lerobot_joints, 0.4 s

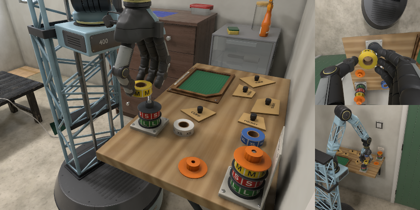R joints 43 14 23 137 -11 31 -106, 450 -156 155, -1 0 -100, -9 100 0, 53, tips 0 -38 176, 30 35 178, 0 39 178, -30 35 178. Torso joints 542. Camera 834 -524 400, -57 64 -51, 75 66 0
{"j1.pos": 42.8, "j2.pos": 13.9, "j3.pos": 23.1, "j4.pos": 137.1, "j5.pos": -11.3, "j6.pos": 30.8, "j7.pos": -105.9, "grip.pos": 35, "thumb_x.pos": 0.0, "thumb_y.pos": -38.1, "thumb_z.pos": 176.0, "index_x.pos": 30.3, "index_y.pos": 34.6, "index_z.pos": 177.8, "middle_x.pos": 0.0, "middle_y.pos": 38.5, "middle_z.pos": 178.3, "ring_x.pos": -30.3, "ring_y.pos": 34.6, "ring_z.pos": 177.8, "t1.pos": 541.6}

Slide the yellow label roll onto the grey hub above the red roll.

{"j1.pos": 39.6, "j2.pos": 13.5, "j3.pos": 24.0, "j4.pos": 138.8, "j5.pos": -11.2, "j6.pos": 29.9, "j7.pos": -101.5, "grip.pos": 25, "thumb_x.pos": 0.0, "thumb_y.pos": -33.8, "thumb_z.pos": 174.9, "index_x.pos": 30.3, "index_y.pos": 33.3, "index_z.pos": 177.8, "middle_x.pos": 0.0, "middle_y.pos": 32.5, "middle_z.pos": 177.3, "ring_x.pos": -30.3, "ring_y.pos": 33.3, "ring_z.pos": 177.8, "t1.pos": 541.7}
